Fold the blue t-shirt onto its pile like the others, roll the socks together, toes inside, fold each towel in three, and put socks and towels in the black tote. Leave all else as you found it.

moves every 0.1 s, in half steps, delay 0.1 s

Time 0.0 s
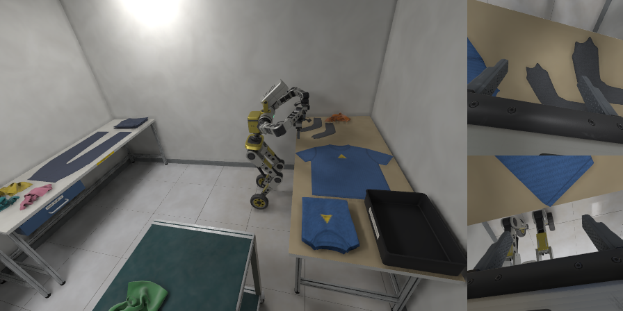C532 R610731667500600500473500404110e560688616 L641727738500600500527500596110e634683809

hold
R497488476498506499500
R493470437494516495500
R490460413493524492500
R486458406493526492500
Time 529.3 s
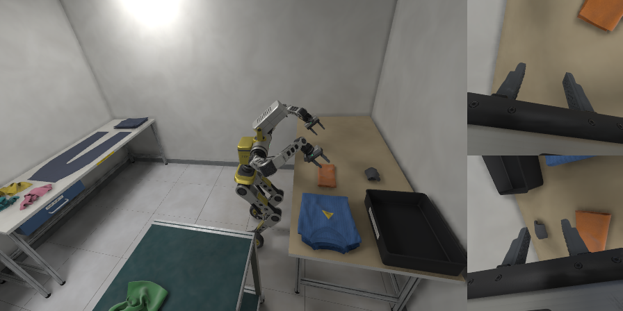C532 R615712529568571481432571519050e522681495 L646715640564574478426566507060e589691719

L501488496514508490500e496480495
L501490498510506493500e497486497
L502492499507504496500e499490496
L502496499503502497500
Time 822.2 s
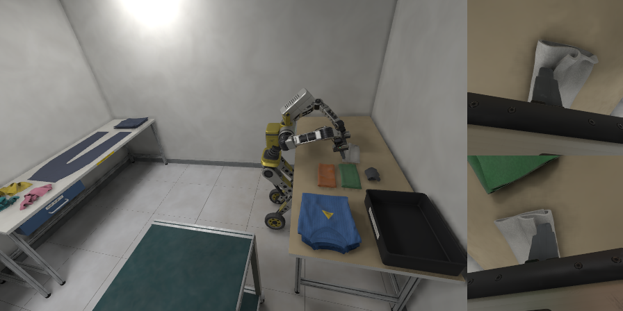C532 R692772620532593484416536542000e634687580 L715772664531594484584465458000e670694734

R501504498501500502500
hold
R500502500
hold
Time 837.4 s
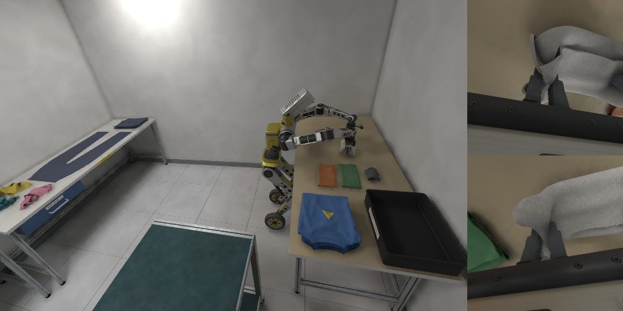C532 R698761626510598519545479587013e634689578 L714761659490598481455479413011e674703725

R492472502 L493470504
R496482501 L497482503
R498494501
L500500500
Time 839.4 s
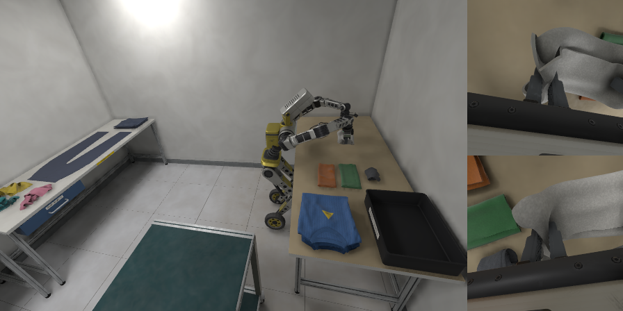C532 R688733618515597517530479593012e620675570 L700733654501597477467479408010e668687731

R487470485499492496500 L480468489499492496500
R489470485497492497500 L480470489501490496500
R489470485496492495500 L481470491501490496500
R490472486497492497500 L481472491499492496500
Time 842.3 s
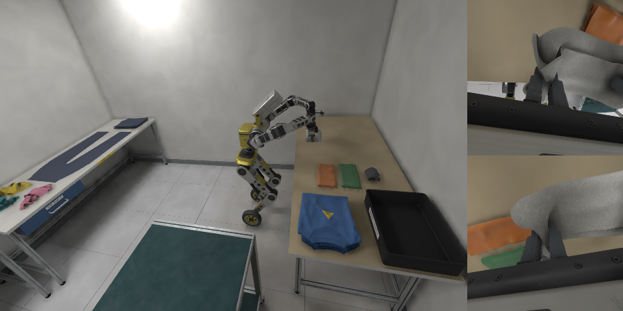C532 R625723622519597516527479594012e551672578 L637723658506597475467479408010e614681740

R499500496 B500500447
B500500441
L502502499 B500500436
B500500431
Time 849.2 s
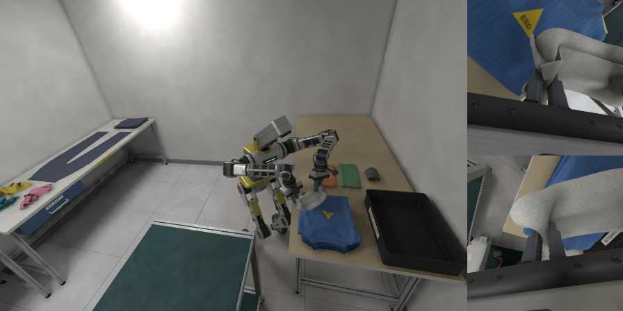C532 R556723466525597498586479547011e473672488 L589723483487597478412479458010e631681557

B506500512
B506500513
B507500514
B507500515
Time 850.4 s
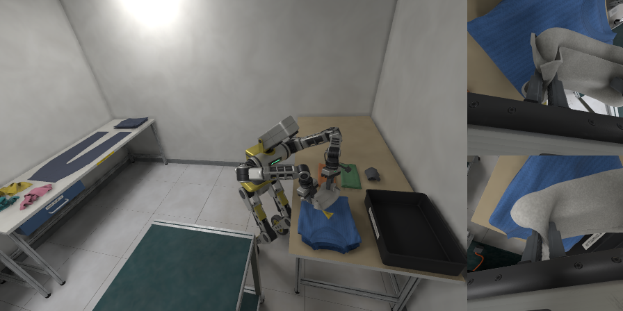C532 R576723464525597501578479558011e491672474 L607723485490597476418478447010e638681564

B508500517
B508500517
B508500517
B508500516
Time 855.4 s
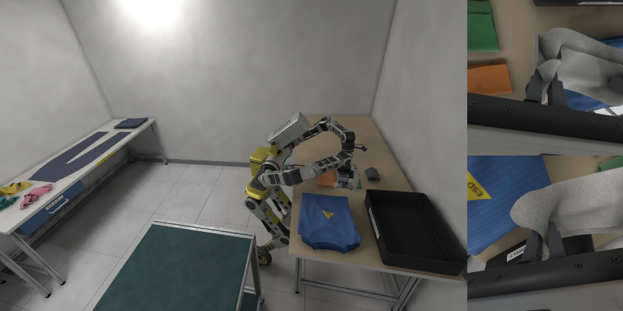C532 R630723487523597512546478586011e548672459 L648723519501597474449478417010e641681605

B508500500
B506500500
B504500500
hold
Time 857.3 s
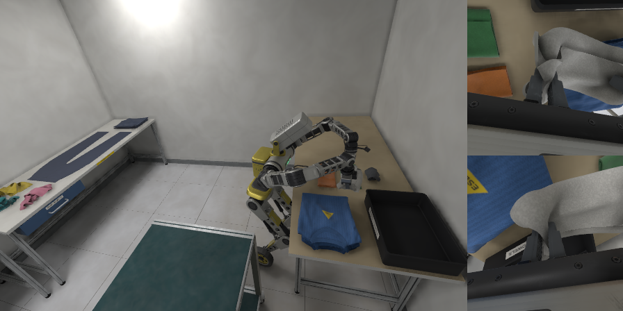C532 R633723485523597512547478585011e551672457 L651723517501596474448478418010e645681603

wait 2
B500500501
B499500505
B498500512
B497500521
L501500502 B496500529
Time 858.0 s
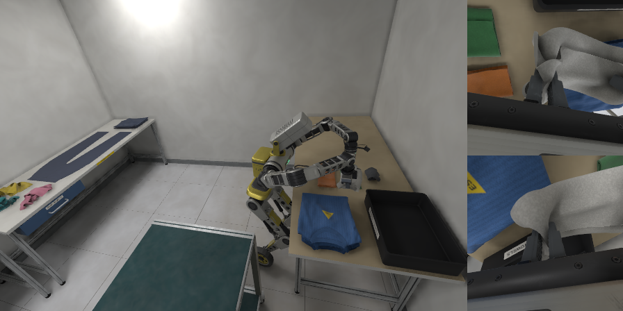C532 R634723487523597513546478586011e553672457 L651723519501596474449478417010e644681605

R501500502 B495500537
B494500543
L501500502 B492500550
B491499556
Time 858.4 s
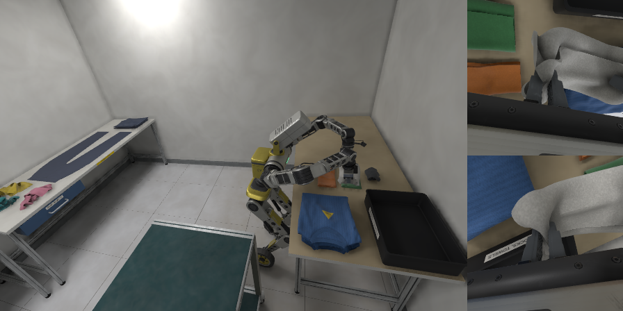C532 R640723499521597515536478591011e562672460 L653724533504596474458478412010e637681617

B491499563
R500500500 L501498502500496500500 B491499568
B490500572
B489499575
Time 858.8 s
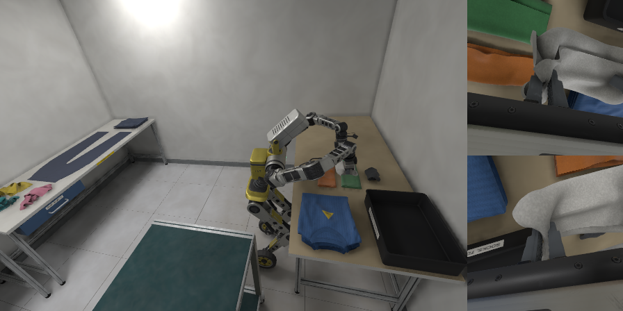C532 R646723520518597519519478596011e578672468 L654724556509596475475478406009e622681636

B488499579
R500498500 B488499581
B488499583
B488499584
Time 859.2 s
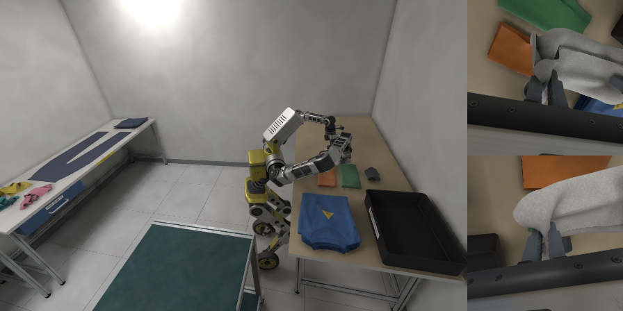C532 R649723549513597522496478597011e595672482 L648723585514596478499478403009e599681656

B488499584
B488499582
B488499581
B488500579
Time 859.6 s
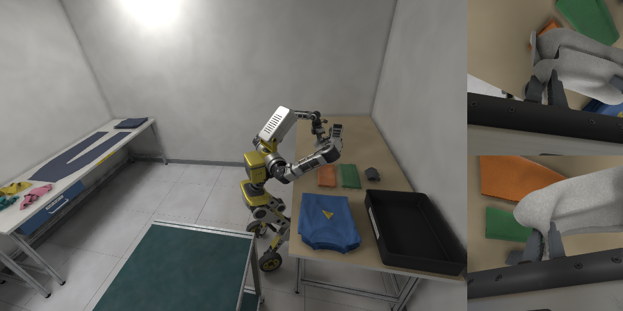C532 R645723579507597525472478593010e609672501 L635723614520596482523477405009e569681670

B489500576
B490499572
B490499568
B491499562
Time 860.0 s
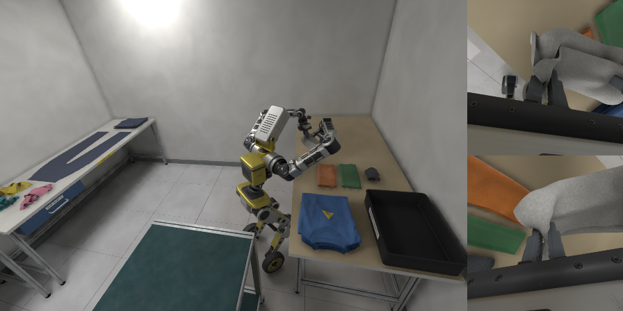C532 R634723605501597526451478585010e617672521 L616723637523596487544477413009e540681676

B492500556
B493500550
B493500544
R501500498 B494500537
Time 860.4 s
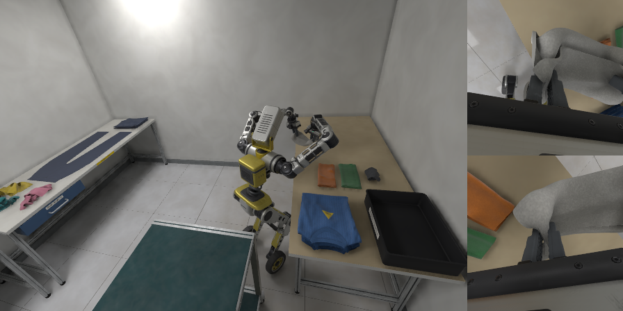C532 R623723623497597525437478575010e620672536 L599723651525596491558478422009e517681676

L501500498 B496500529
B497500521
L502502499501500502500 B498500513
R501500498
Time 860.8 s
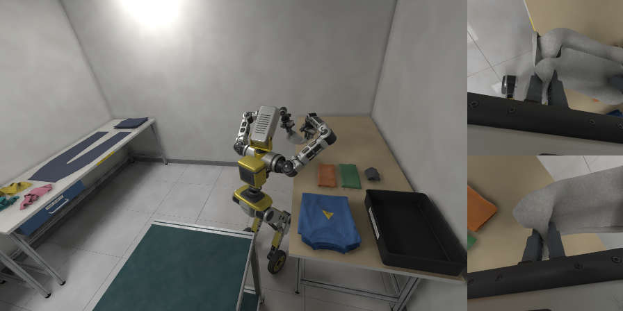C532 R615723631495597525431478569010e620672545 L590723657526596493565478428009e506681674

B502500495
B505499483
B508499471
R501500498 L502500499 B510500460
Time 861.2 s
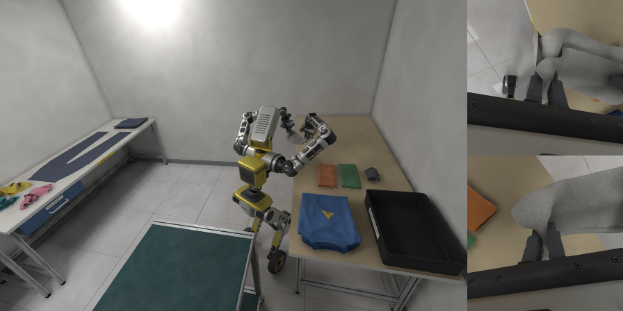C532 R617723630495597525432478570010e621672544 L591723656525596493564478426009e508681675

L502500499 B512500449
B515499440
R503500497 L501500498 B517499433
B518499428
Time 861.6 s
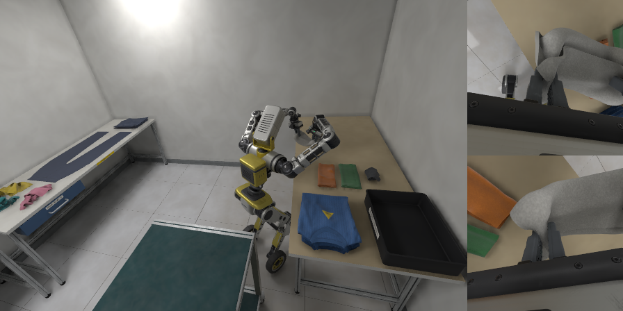C532 R629723617499597526442478578010e621672531 L608724647524597489553478418009e529681678

L500498500 B519499424
L500498500 B520498422
B520498422
R499500498498504501500 B519499424
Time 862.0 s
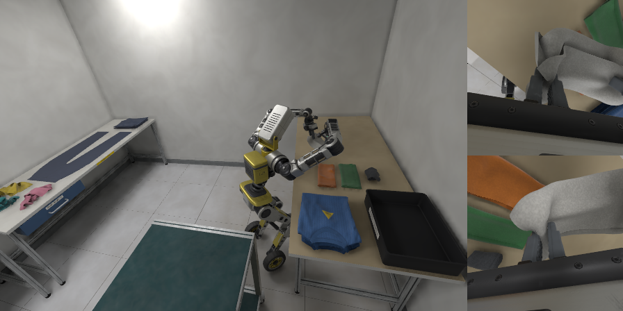C532 R646723594504597526460478589010e618672513 L632723628521597485534478409009e561681676

B518499428
B517499433
B515499440
R500500500 B513499449
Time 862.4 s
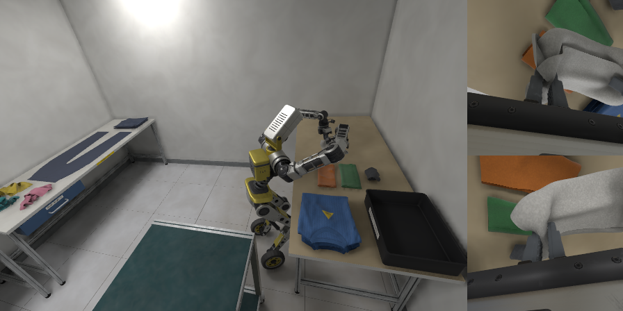C532 R656723570510597524482478596010e611672496 L650723606517597480513478403009e591681668

B510500460
R501500502 B507500471
R501500502500500500500 L499500502 B504500483
R499500502 L499500504
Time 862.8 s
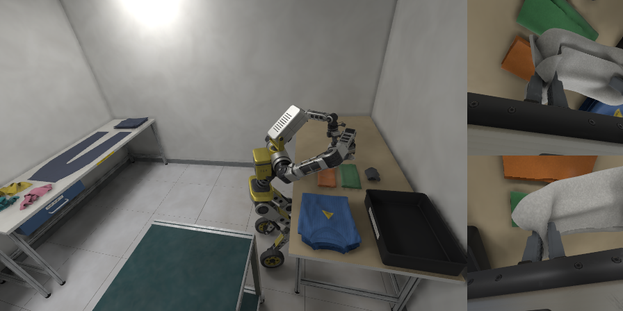C532 R659723554512597522494478597010e606672487 L658724591514597479501478402009e607681660

B501500498
B501500498
B501500496
B501500494
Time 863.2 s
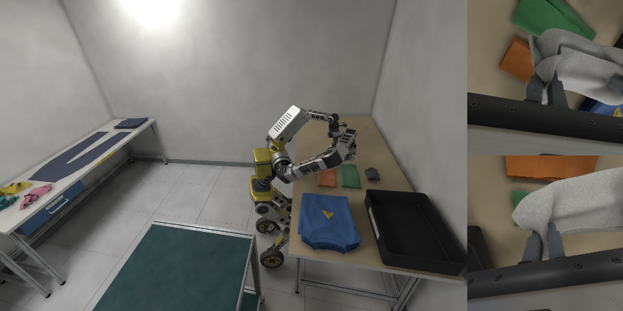C532 R660723553513597522495478597010e605672486 L659724590514597478500478402009e609681660

B502500493
B502500492
R502500499 B503500490
B503500488
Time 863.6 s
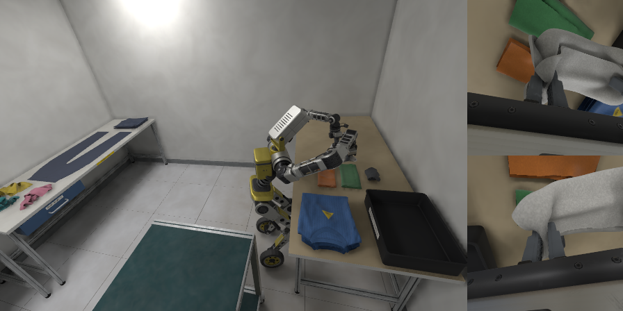C532 R660723551513597522497478598010e604672485 L660724587514597478498478402009e611681658

B503500488
B503500487
B504500486
B504500485
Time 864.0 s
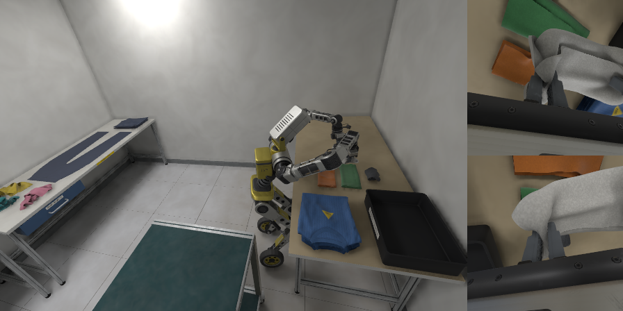C532 R660723546514597522501478598010e602672483 L661724583513597477494478403009e616681655

B504500484
B504500483
B504500483
B505500482
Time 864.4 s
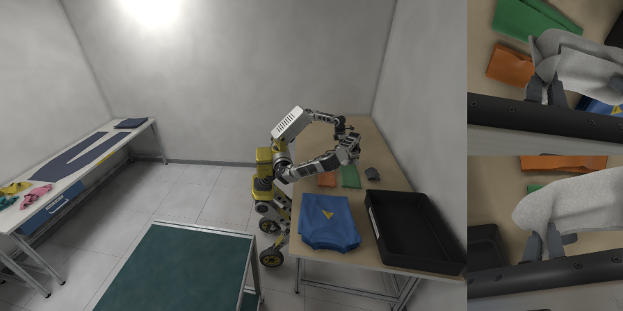C532 R661723540515597521505478597010e600672480 L663724577512597477489478403009e621681651

B505500482
B505500482
B504500483
B504500483
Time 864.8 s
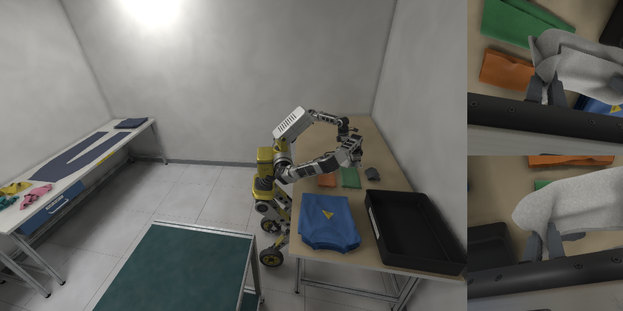C532 R661723534516597520511478597010e597672477 L666724570511597476484478404009e628681647

B504500483
B504500483
B504500483
B504500484
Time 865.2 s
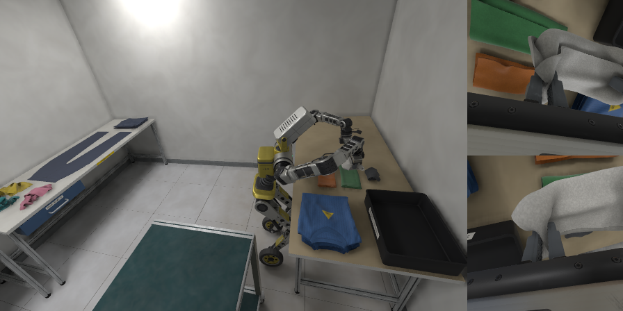C532 R661723528517597519516478596010e594672474 L667724564509597476479478405009e633681642

B504500485
B504500487
B503500488
B503500488
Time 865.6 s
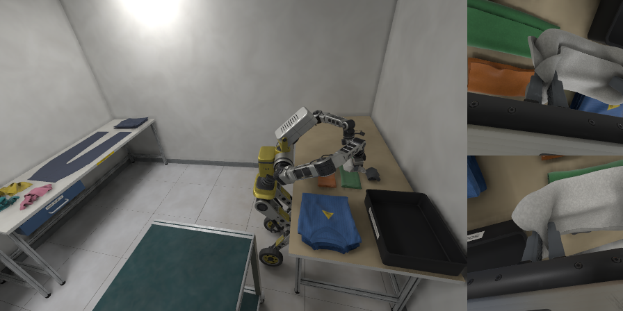C532 R660723522518597518520478596010e591672471 L668724558508597475475478406009e638681638

B503500489
B502500491
B502500493
L498498501 B502500494
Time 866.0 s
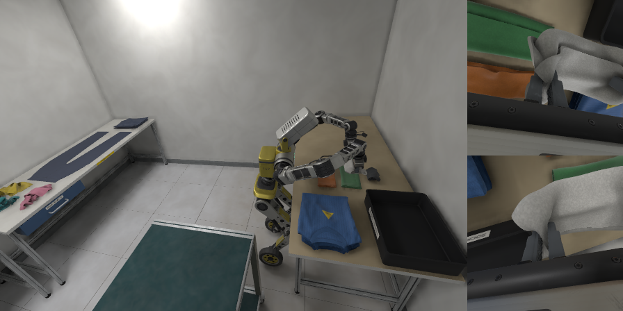C532 R660723518519597518523478595010e589672470 L669724554507597475472478407009e641681635

B501500495
B500500497
hold
hold
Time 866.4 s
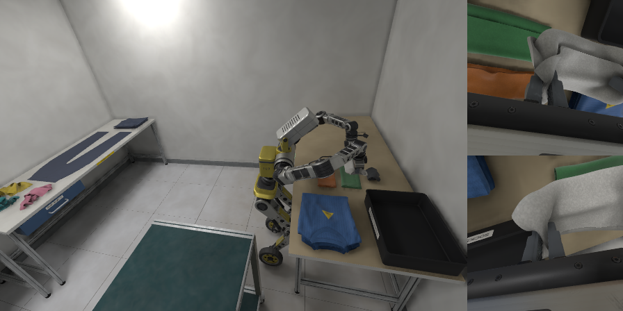C532 R659723516519597518524478594010e588672469 L669723552507597475471478407009e643681633

L500500500500498500500
hold
hold
L500500500500502500500
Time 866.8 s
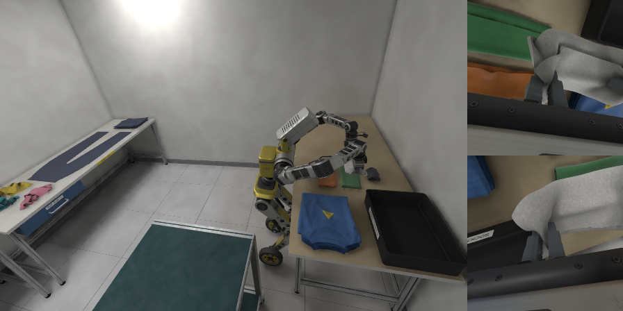C532 R659723516519597517524478595010e588672469 L669723552507597475472478407009e642681633

L500500500500504500500
hold
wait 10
B496500500
B484500500
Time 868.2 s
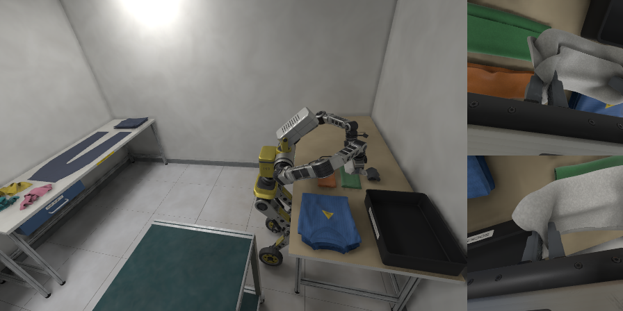C532 R659723517519597517524478595010e588672469 L669723552507597475471478407009e643681633

B469500500
B455500500
B446500500
B442500500
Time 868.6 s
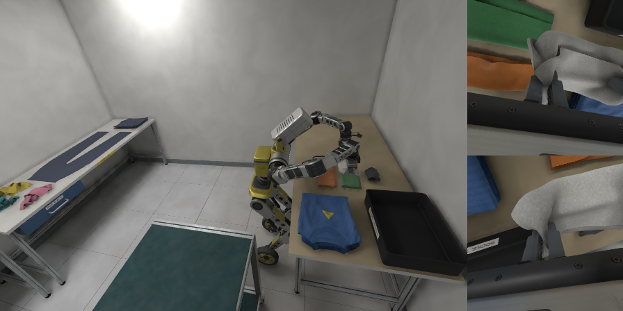C532 R648723520519597518524478595010e577672472 L658724555507597475471478407009e631681636

B442500500
B447500500
B456500500
B469500500
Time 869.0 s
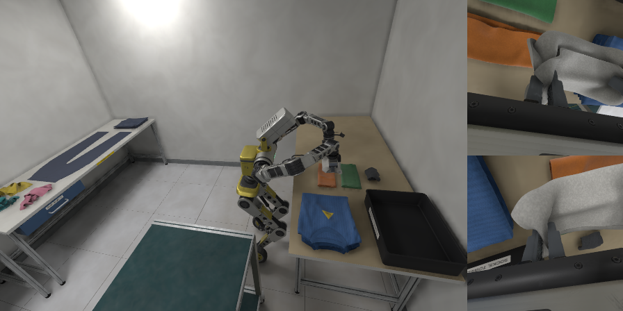C532 R624723527519597517524478595010e553672479 L634723562507597475471478407009e608681644

B484500500
B496500496
B501500487
B502500475
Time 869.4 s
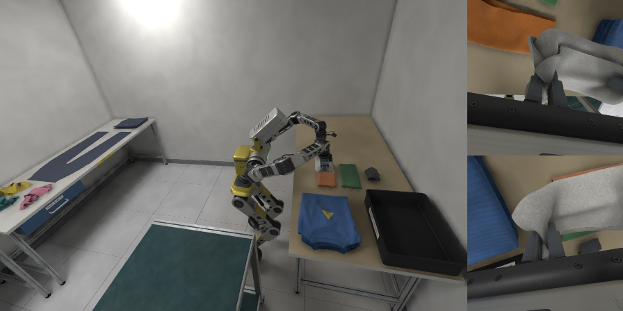C532 R616723529519597517525478594010e544672482 L625723564507596475471478407009e599681646

B500500463
L499500498 B499500452
R498500499 L499500498 B499500442
R497500497 B500500434
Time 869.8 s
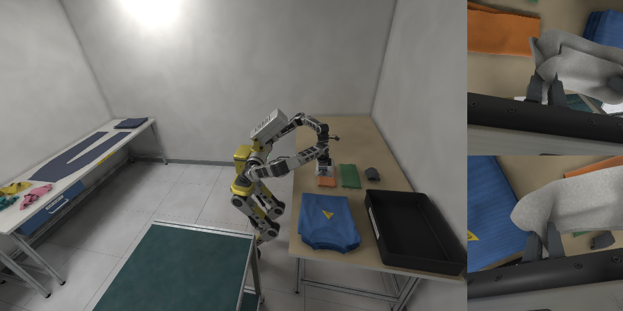C532 R610723518521597515534478591010e534672478 L623723552504597474461478410009e606681636

L499500498 B500500429
B500500425
B500500423
B500500423
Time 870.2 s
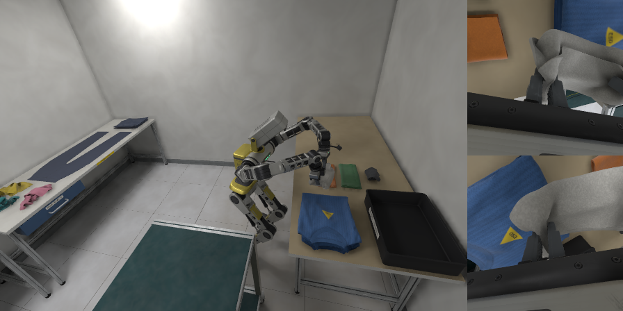C532 R594723497523597511553478582010e511672475 L614723528499597474443478421009e615681613

B500500426
B500500431
B500500438
B500500446
